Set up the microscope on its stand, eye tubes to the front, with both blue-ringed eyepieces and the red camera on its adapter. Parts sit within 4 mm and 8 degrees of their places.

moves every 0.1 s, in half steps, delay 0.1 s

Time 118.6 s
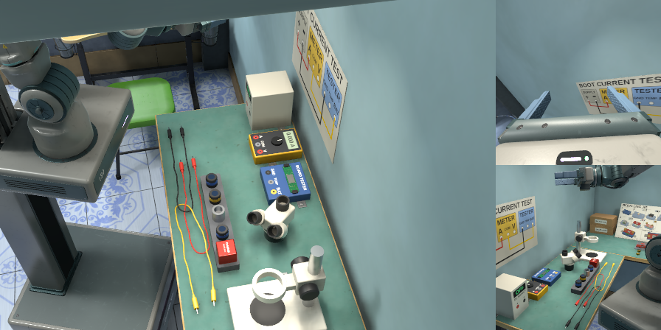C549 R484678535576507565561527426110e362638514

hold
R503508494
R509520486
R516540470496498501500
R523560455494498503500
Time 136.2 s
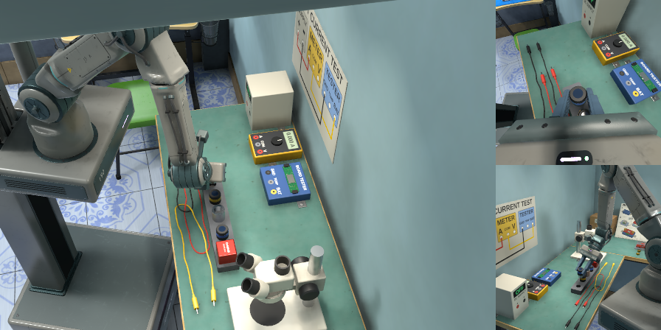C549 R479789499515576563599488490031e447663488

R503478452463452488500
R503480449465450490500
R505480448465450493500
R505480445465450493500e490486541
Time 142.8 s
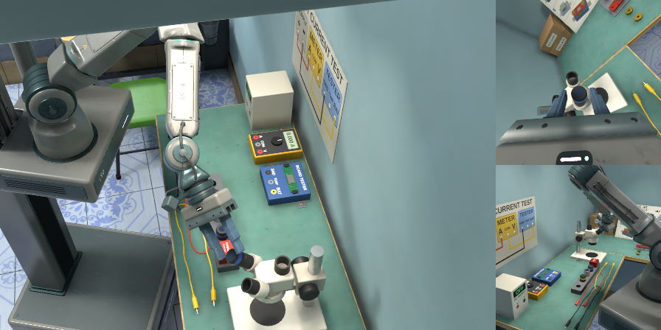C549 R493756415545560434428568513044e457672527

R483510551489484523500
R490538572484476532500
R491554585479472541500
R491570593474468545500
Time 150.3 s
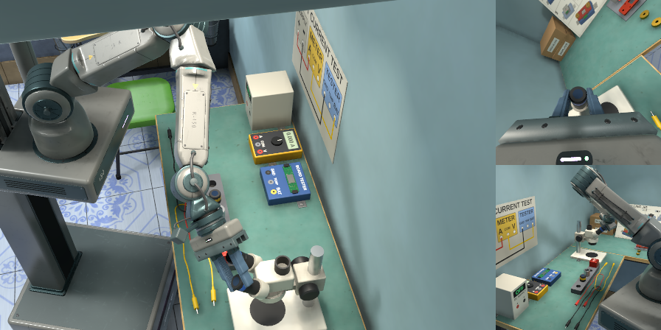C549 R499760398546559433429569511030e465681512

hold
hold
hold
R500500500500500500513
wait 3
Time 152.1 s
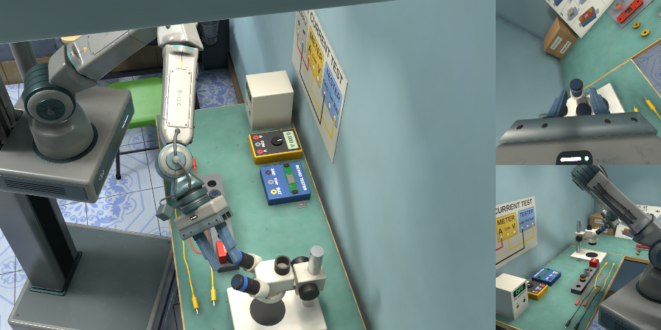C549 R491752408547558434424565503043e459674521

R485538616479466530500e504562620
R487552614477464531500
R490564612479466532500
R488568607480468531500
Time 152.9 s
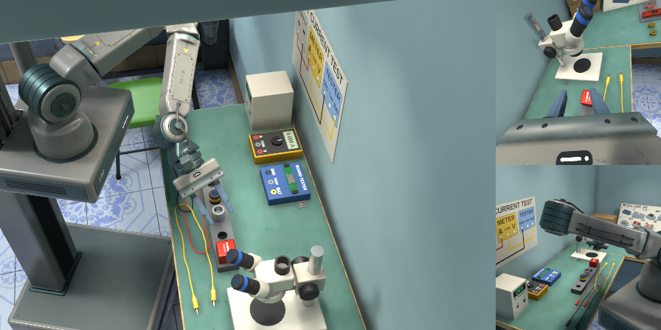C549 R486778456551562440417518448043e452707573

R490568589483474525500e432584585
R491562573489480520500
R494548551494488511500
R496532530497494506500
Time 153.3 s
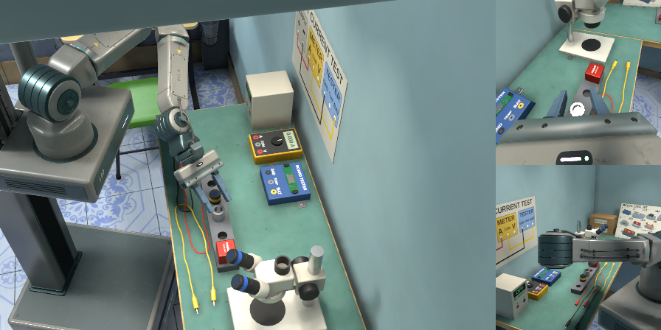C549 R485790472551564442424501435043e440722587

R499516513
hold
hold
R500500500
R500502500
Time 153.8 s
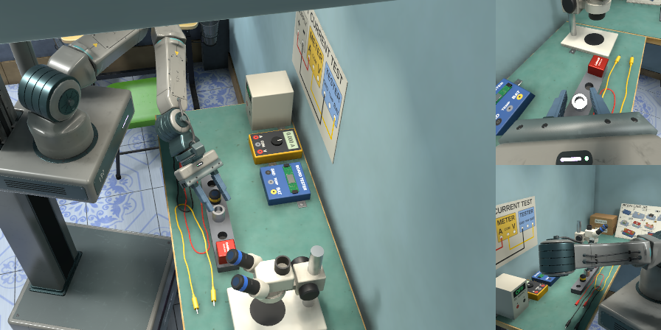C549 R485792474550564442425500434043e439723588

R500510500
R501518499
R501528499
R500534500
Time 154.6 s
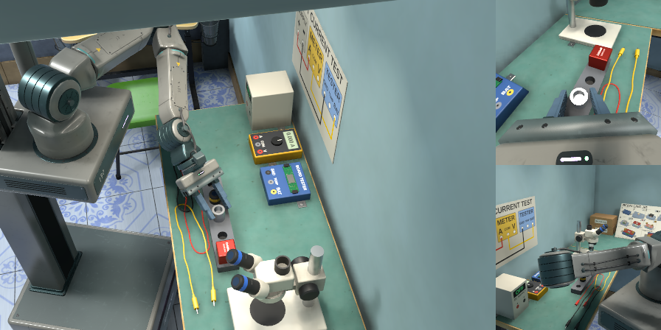C549 R485802474550564442425500434043e439734588

hold
R499504499
hold
R499500499500500500477
R500500500
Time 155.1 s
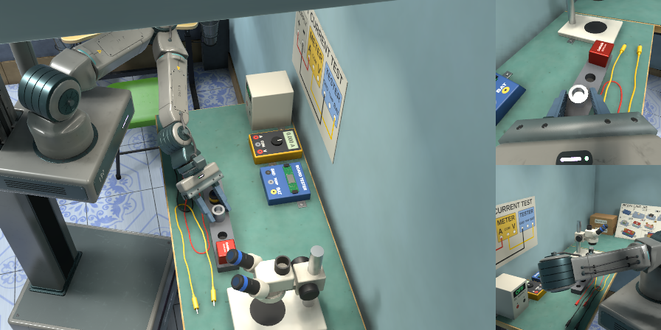C549 R485804474550564442425500434043e439735588

hold
hold
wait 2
R500486500
R500472500
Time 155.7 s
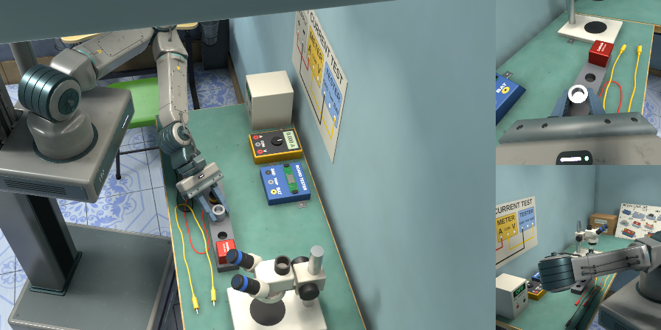C549 R485804474550564442425500434033e439735588

R501456499
R503448494
R514436477500498500500
R526426458500494500500
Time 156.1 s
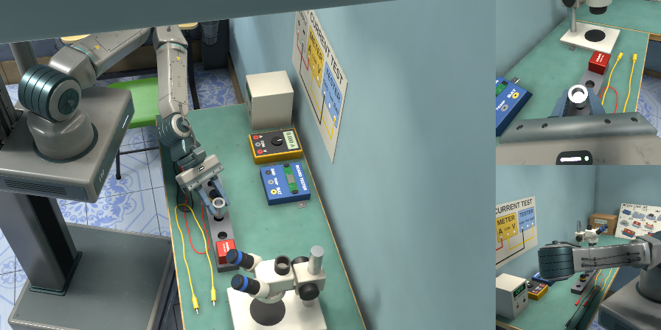C549 R486793472551564443425500434033e441724587

R540420435500490500500
R550420420499490499500
R554420413499490499500e571452416
R556420411499488499500e564450411
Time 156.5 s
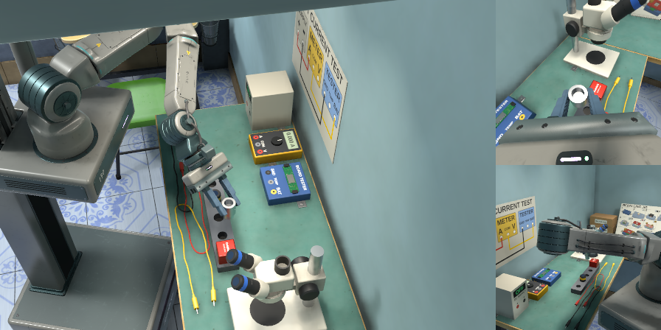C549 R495777457554564446430500429033e454712572

R553420411500488500500e557448407
R553422411500490500500
R556422411499490499500
R556426411499488499500
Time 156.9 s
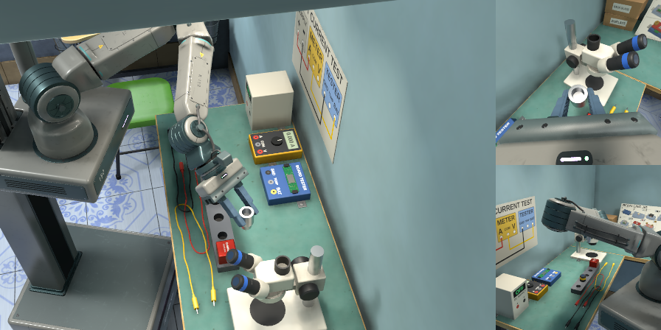C549 R506761438558564450435500424033e464701553

R557430407499488499500e532464398
R556436406501488499500e529474395
R554454413501490499500
R547472422500492500500
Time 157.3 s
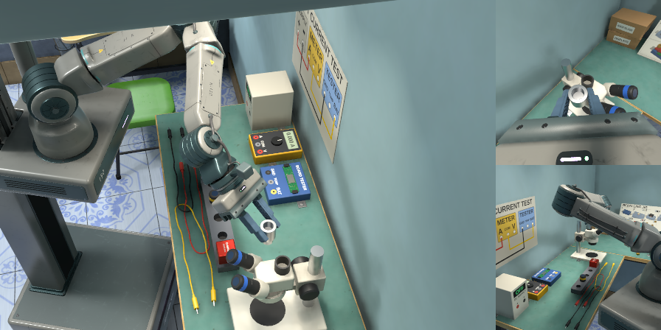C549 R515749421562564455441500419033e468696537

R534492444500494500500
R523504463
R511506483
hold
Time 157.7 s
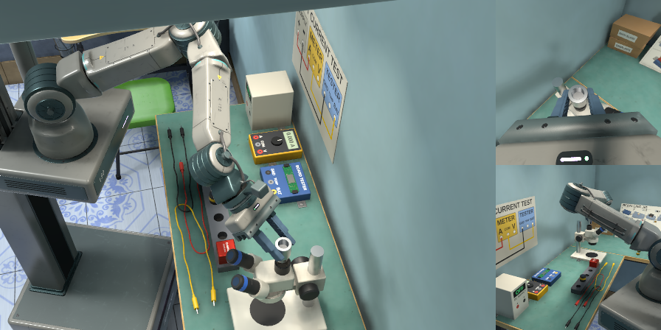C549 R522747410564564457444500417033e471696522

hold
R499500501
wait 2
R501502501
R501506501
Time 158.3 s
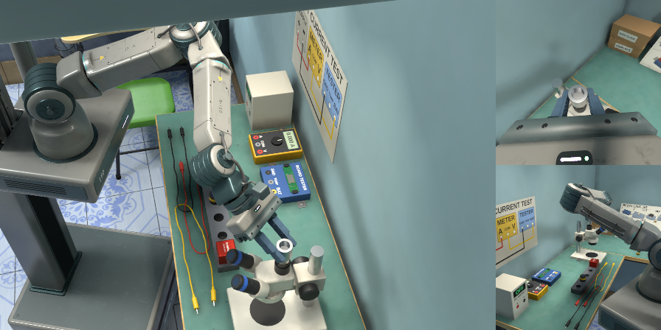C549 R522748410564564457444500417033e472696521

R501510501
R500512500
R500512500
R499512501
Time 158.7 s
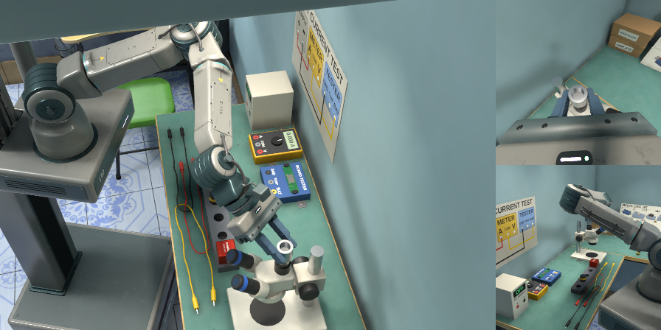C549 R522750410564564457444500417033e472697521

R499510501
R500512500
R501512499
R500512500
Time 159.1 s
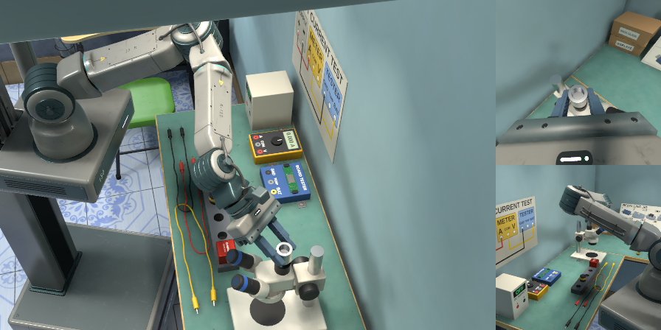C549 R522752410564564457444500417033e473699521

R500510500
R500512500
R500510500
R500510500e504514504
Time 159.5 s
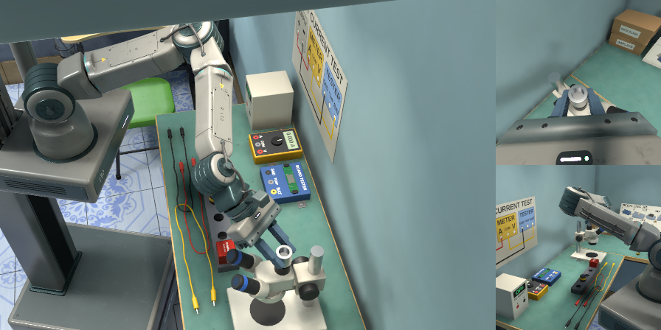C549 R522754411564564457444500417033e473700521

R500508500
R500500500
hold
hold
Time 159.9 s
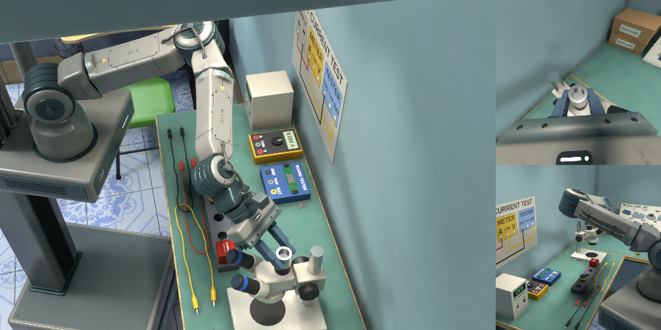C549 R522755411564564457444500417033e474701521

hold
hold
hold
R500500500500500500511
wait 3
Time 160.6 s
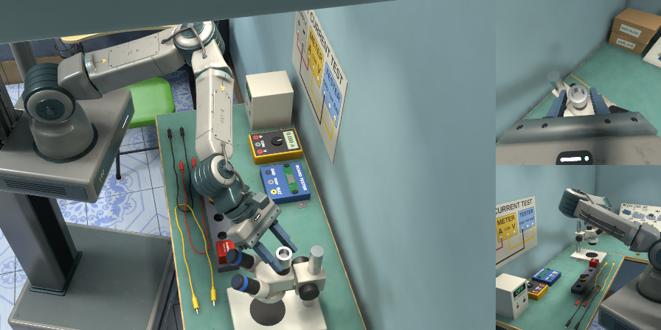C549 R522755411564564457444500417044e474701521

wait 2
R496488504
R490474507
R484458510
R482454513
R479470521500506500500
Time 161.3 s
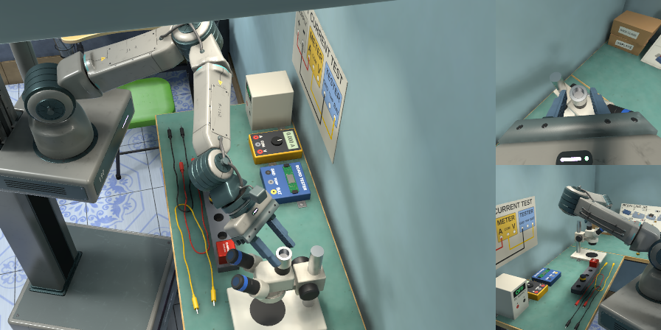C549 R520749412564564457444500417044e471696524

R474494528500514500500
R469522542500526503500
R460544551500536503500
R452566562499542501500
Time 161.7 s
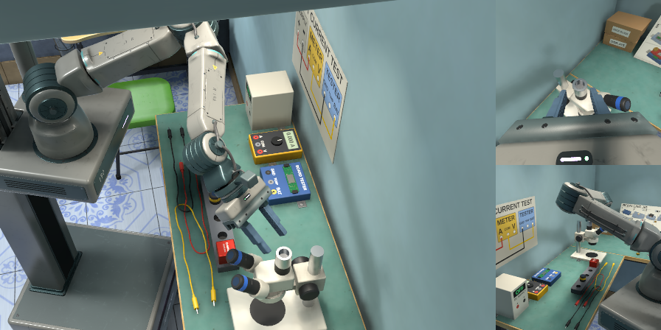C549 R515748417559564451436500423044e469695532

R445580566500546500512e475544600
R442590561500548500500e474544590
R440596551500548500500e477536568
R442602544500546500500
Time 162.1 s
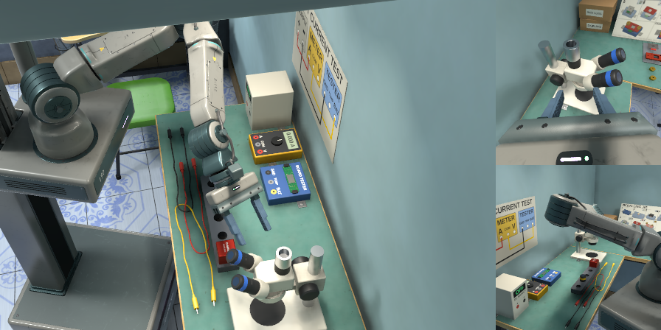C549 R503766432538564434413500450056e464705555

R443600542500542500500
R450590538500534500500
R460576531501526501500
R474558520501516501500
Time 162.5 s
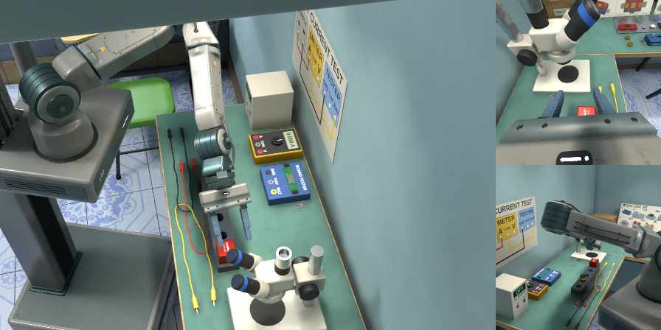C549 R494784439521564426404500473056e462706559

R487538513
R493520507500502500500
hold
hold
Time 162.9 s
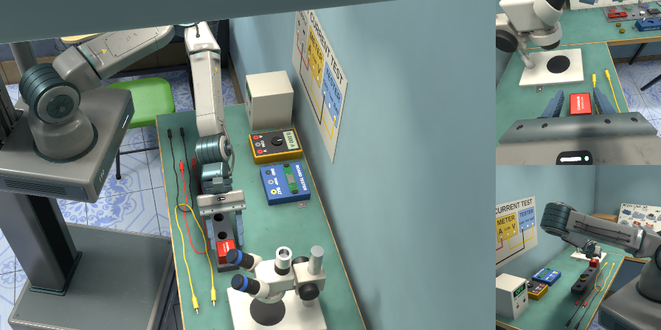C549 R490792443515564425402500480056e463708559

hold
R500514500
R499528499
R500538497
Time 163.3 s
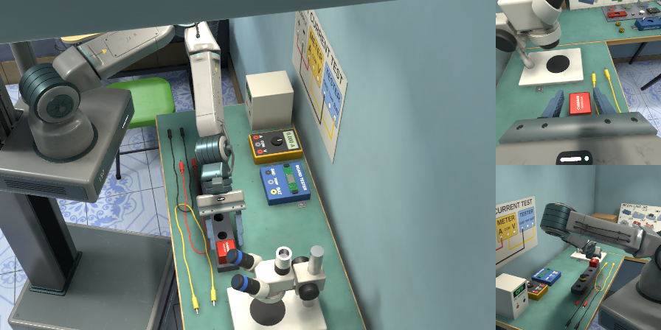C549 R490793443515564425402500480056e463709559

R501540499
R500538500
R500532500
R500518500e500526506
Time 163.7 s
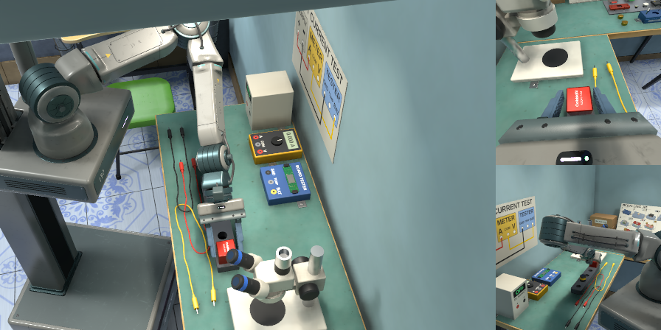C549 R490801442515564425402500480056e464719560

Re500508503
hold
R500500500500500500476
hold
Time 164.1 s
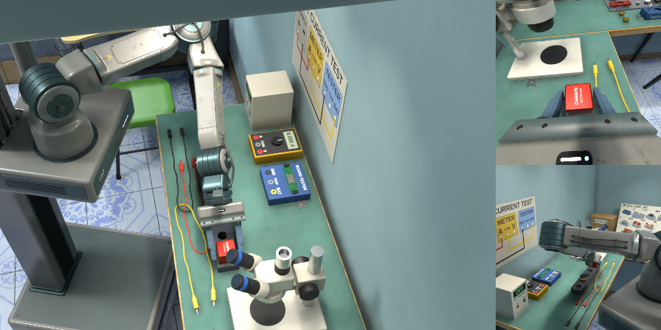C549 R490804442515564425402500480056e464721561

hold
hold
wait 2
R500486500
R500472500
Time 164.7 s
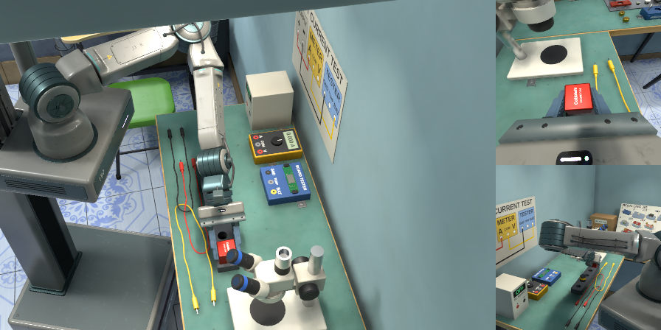C549 R490803442515564425402500480046e464721561

R501454499e496448493
R504444496e494432486
R513426485e496394459
R523412472
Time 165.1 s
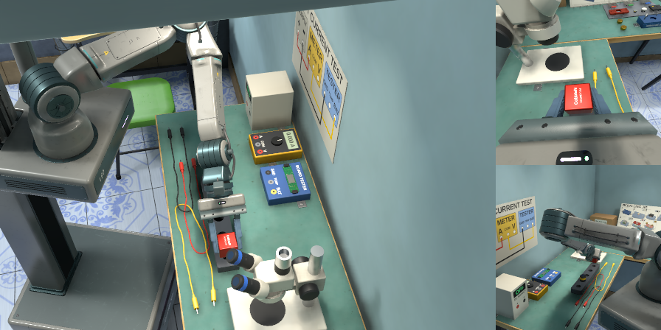C549 R491794442515564425402500480046e464712559

R533404462
R540406458e464328356
R545400455
R548394452
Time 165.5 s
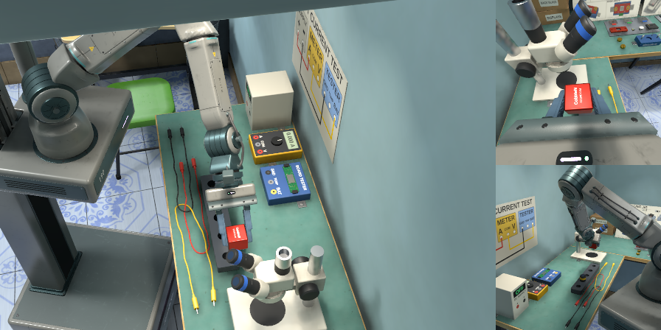C549 R497775434515564425402500480046e459680537

R548388452
R548390452
R550396451
R554402447
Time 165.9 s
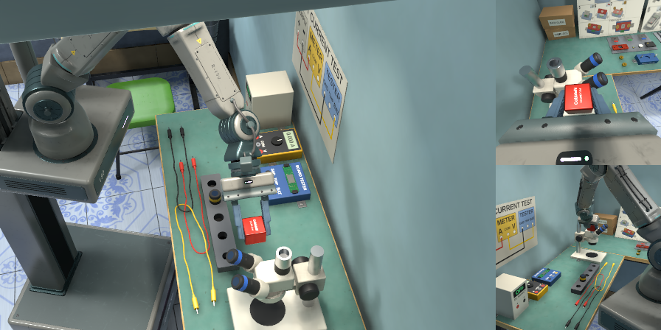C549 R507752424515564425402500481046e447660514

R557424441
R557452438
R547482448
R533502465
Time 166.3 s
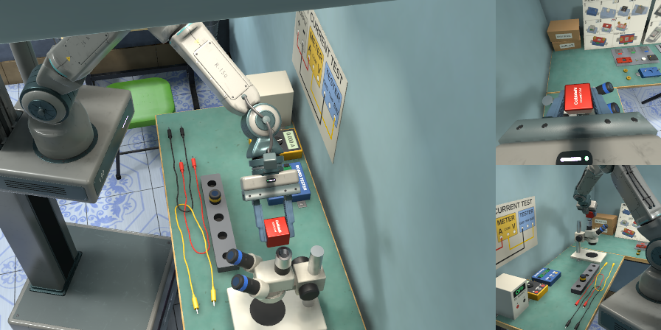C549 R518739412515564425402500481046e445659502

R517506483
R506504494
R501500499
hold
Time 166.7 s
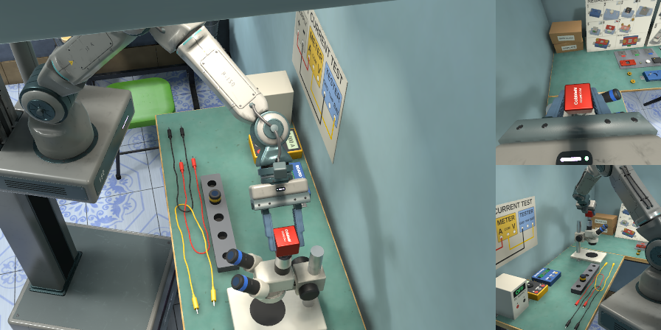C549 R521740408515564425402500480046e448662498

hold
R499502501
R499506501
R500510500
R500512500
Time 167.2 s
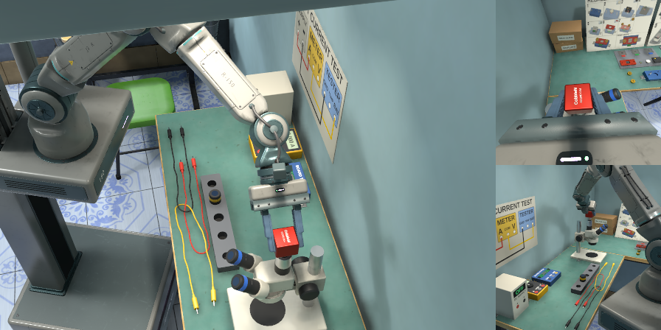C549 R521741408515564425402500480046e449663498

R500512500
R499512501
R500510500
R500510500
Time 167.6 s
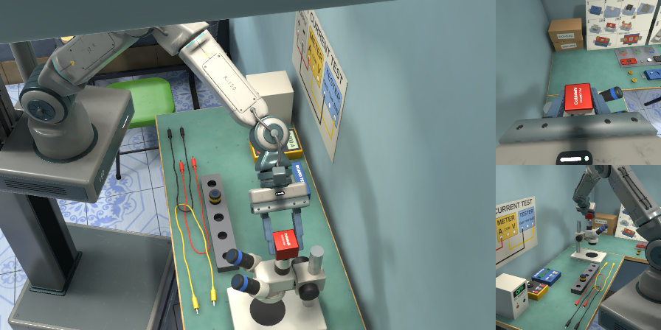C549 R521743408515564425402500480046e449663498

R500508500
R499510501
R500510500
R499510499
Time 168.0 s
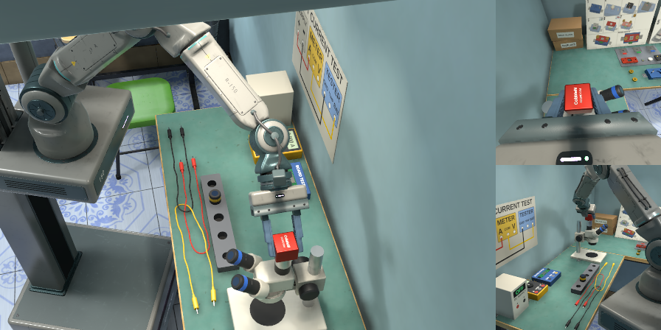C549 R521746408515564425402500480046e451665498

R499508499
hold
hold
R500500500
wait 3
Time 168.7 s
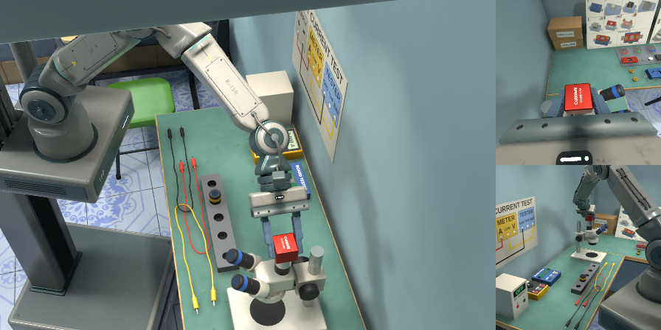C549 R521746408515564425402500480046e451665498

R500500500500500500516
hold
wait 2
R500498500
R499488504
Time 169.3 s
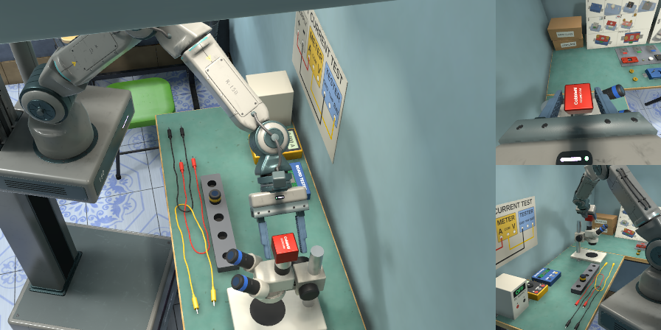C549 R521746408515564425402500480062e451665498

R497474511
R494452528
R490436544
R486426562
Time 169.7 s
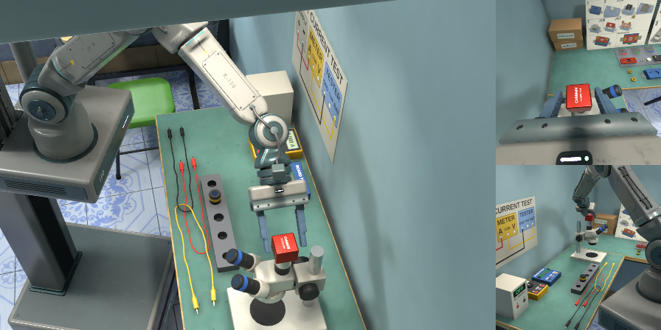C549 R520741411515564425402501480062e448662500

R484424575
R483430576
R486438568
R488454548
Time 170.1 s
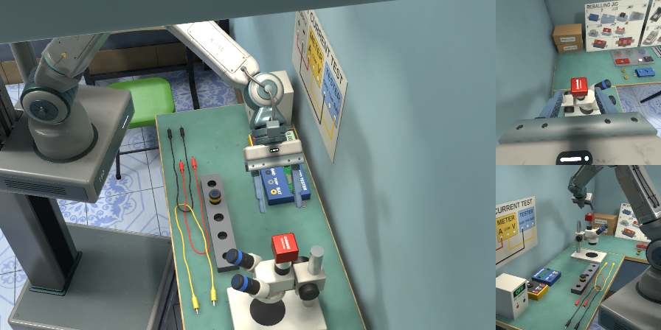C549 R517725427516564425402501480062e435651507

R493468532
R497484517
hold
hold
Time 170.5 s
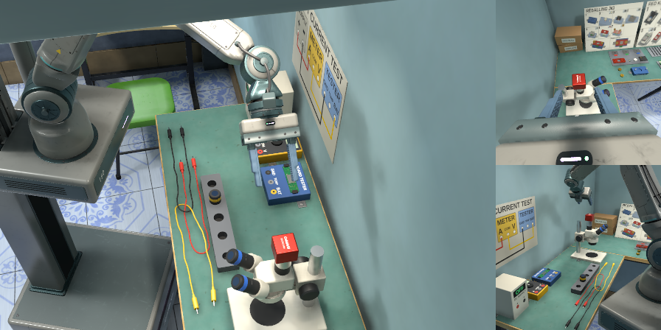C549 R516719433515564425402500480062e432649509

hold
hold
hold
hold
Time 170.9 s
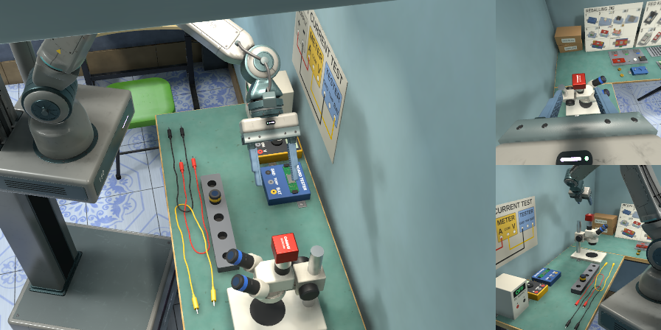C549 R516719433515564425402500480062e432649509

hold
hold
hold
hold
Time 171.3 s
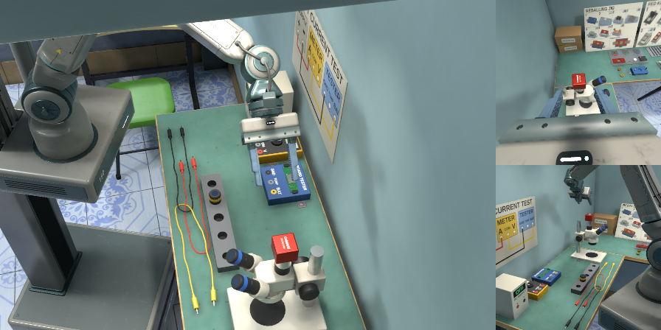C549 R516719433515564425402500480062e432649509

done
